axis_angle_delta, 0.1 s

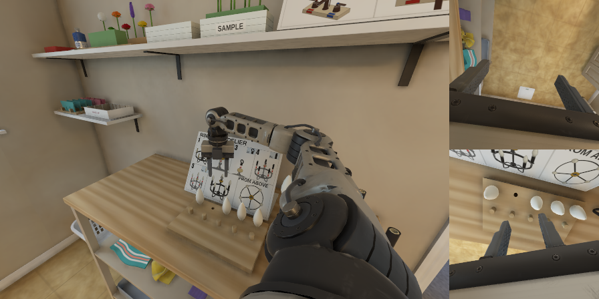R 371 -573 1038, 0 1 -100, -90 -44 0, 47. L 398 66 1328, 0 0 -100, 0 100 0, 110. Base. Head -62 24. Camera 83 -82 1386, 43 -81 -41, -88 -47 0

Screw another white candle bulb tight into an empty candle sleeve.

right position: 5.4 0.1 -2.4; rotation: -0.04 -0.02 1.00 10.0
left position: 0.0 0.0 0.0; rotation: 0.01 1.00 0.09 0.1
base: 0.0 0.0 0.0
